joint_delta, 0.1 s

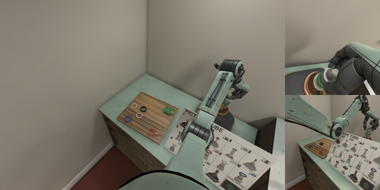R joints 10 50 77 -26 -98 37, 788 -207 266, 2 0 -100, 53 -85 1, 40, tips 19 25 149, 31 84 150, 8 85 149, -14 51 67. Torso joints 599. Base. Camera 102 34 819, 62 30 -72, 43 -90 0

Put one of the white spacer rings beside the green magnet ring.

R496503491487496523485t501509498i499494499m500497499r500499501 B500500500
